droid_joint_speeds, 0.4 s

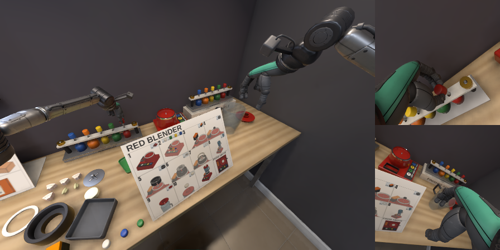R joints 85 61 -57 111 76 -84 31, 497 -218 367, -1 1 -100, 97 26 -1, 63, tips 15 7 125, 24 85 125, 6 85 125, -10 40 66, -22 39 59. L joints 89 43 -98 58 63 -53 54, 679 374 149, 1 0 -100, -90 -43 -1, 17, tips 15 -31 124, 24 -62 125, 6 -63 125, -10 -42 56, -22 -42 51. Torso joints 323. Base. Head 0 36. Camera 110 0 571, 78 0 -63, 0 -100 0

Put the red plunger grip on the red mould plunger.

[0.00, 0.00, 0.00, 0.00, 0.00, 0.00, 0.00, 0.35, 0.000, 0.000, 0.000, 0.000, 0.000, 0.000, 0.000, 0.000, 0.000, 0.000, 0.000, 0.000, 0.000, 0.000, 0.000, -0.05, -0.02, 0.00, -0.04, -0.02, 0.05, 0.01, 0.97, 0.000, 0.000, 0.000, 0.000, 0.000, 0.000, 0.000, 0.000, 0.000, 0.000, 0.000, 0.000, 0.000, 0.000, 0.000, 0.000, 0.000, 0.000, 0.000, 0.00, 0.00]
